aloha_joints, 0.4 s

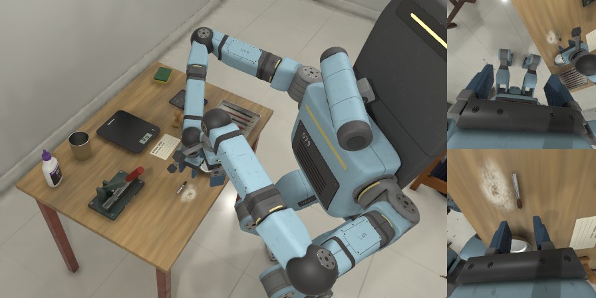R joints 99 43 -116 117 85 -67 27, 504 -204 58, 4 4 -100, 72 -69 0, 42. L joints 113 22 -87 99 113 -98 79, 510 40 379, 0 0 -100, 0 -100 0, 94. Torso joints 180. Camera 760 678 1238, -27 -61 -75, -95 30 10
[1.966, 0.386, -1.516, 1.725, 1.967, -1.709, 1.378, 1.00, 1.721, 0.756, -2.028, 2.036, 1.481, -1.161, 0.467, 0.44, 0.180]

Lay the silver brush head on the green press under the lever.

[1.966, 0.386, -1.516, 1.725, 1.967, -1.709, 1.378, 1.00, 1.686, 0.733, -2.033, 2.007, 1.453, -1.141, 0.491, 0.31, 0.180]
